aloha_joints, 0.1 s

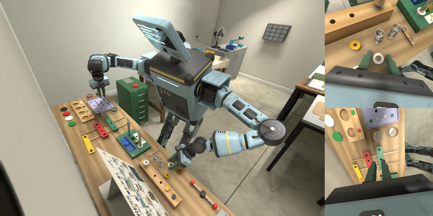R joints 109 68 -74 118 95 -103 -34, 416 -342 221, -1 -1 -100, -99 10 1, 15. L joints 104 79 -123 134 -149 27 -143, 370 247 18, 44 -46 -77, -72 -69 0, 41. Torso joints 444. Base. Camera 804 539 761, -62 -54 -58, -68 73 5
[1.808, 1.371, -2.141, 2.347, -2.592, 0.478, -2.490, 0.37, 1.906, 1.187, -1.285, 2.056, 1.664, -1.806, -0.591, 0.14, 0.444, 0.000, 0.000, 0.000]

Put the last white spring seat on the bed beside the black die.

[1.804, 1.372, -2.139, 2.354, -2.604, 0.490, -2.484, 0.22, 1.906, 1.187, -1.285, 2.056, 1.664, -1.806, -0.591, 0.14, 0.444, 0.000, 0.000, 0.000]
